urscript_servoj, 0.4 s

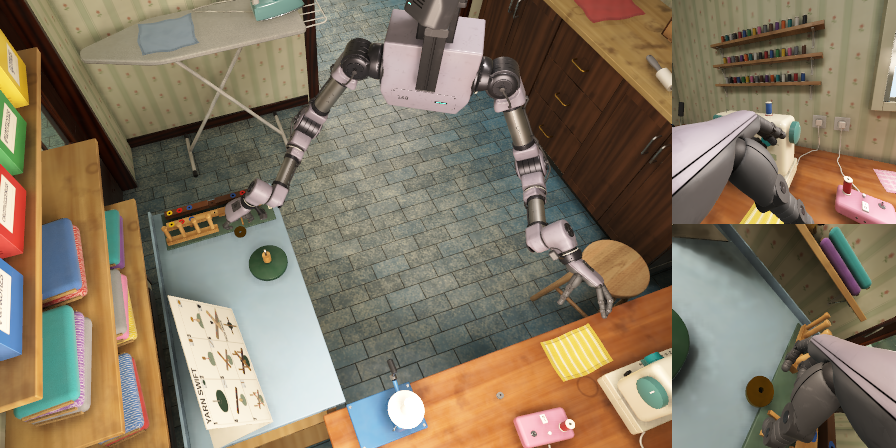R joints -1 31 73 -7 -62 60, 384 -612 59, -18 -10 -98, 52 -85 -1, 41, tips 15 7 122, 24 82 115, 5 44 74, -11 40 66, -27 37 59. L joints 8 31 88 -21 -45 98, 589 559 294, 70 5 -71, -29 -89 -35, 96, tips 15 12 123, 26 -105 124, 5 -106 125, -16 -106 122, -40 -102 103. Torso joints 557. Base. Camera 1259 -16 1573, -53 -13 -84, -21 98 -1
servoj([-0.0193, 0.5409, 1.2735, -0.1180, -1.0896, 1.0551]) # right
rq_move(146) # right
set_thumb([0.015, 0.007, 0.122]) # right
set_index([0.024, 0.082, 0.115]) # right
set_middle([0.005, 0.044, 0.074]) # right
set_ring([-0.011, 0.040, 0.066]) # right
set_little([-0.027, 0.037, 0.059]) # right
servoj([0.1338, 0.5494, 1.5337, -0.3660, -0.7896, 1.7189]) # left
rq_move(0) # left
set_thumb([0.015, 0.012, 0.123]) # left
set_index([0.026, -0.105, 0.124]) # left
set_middle([0.005, -0.106, 0.125]) # left
set_ring([-0.016, -0.106, 0.122]) # left
set_little([-0.040, -0.102, 0.103]) # left
set_torso([0.557])
set_base([0.000, 0.000, 0.0000])

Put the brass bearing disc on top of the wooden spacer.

servoj([0.0369, 0.5032, 1.1300, -0.1747, -0.9885, 1.0641]) # right
rq_move(165) # right
set_thumb([0.015, 0.012, 0.116]) # right
set_index([0.024, 0.077, 0.112]) # right
set_middle([0.005, 0.044, 0.075]) # right
servoj([0.1340, 0.5495, 1.5338, -0.3635, -0.7890, 1.7175]) # left
set_base([0.000, 0.000, 0.0001])
